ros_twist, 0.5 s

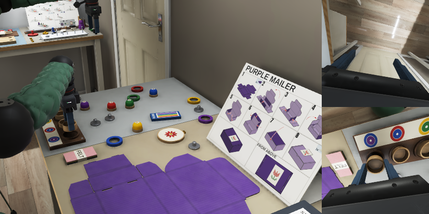R 501 -282 63, 0 0 -100, 0 100 0, 49. L 810 415 233, 0 0 -100, 0 100 0, 110. Base. Camera 320 -1417 647, 39 81 -43, 90 -44 -1

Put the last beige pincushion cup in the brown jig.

right_twist: {linear: {x: -0.003, y: 0.000, z: -0.011}, angular: {x: 0.00, y: 0.00, z: 0.00}}
right_gripper: {position: 0.039}
left_twist: {linear: {x: 0.001, y: 0.000, z: -0.001}, angular: {x: 0.00, y: 0.00, z: 0.00}}
left_gripper: {position: 0.110}
cmd_vel: {linear: {x: 0.000, y: 0.000}, angular: {z: 0.000}}
